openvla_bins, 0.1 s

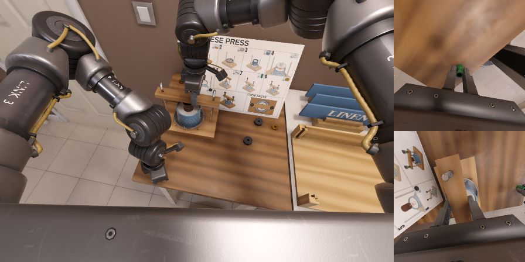R -4 -123 628, 0 52 85, -20 84 -51, 39. L -128 154 625, 0 52 85, 32 81 -49, 16. Base. Camera 641, 0 -52 -85

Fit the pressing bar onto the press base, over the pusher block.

128 129 129 128 128 128 70 128 128 128 128 128 128 21 128 128 128
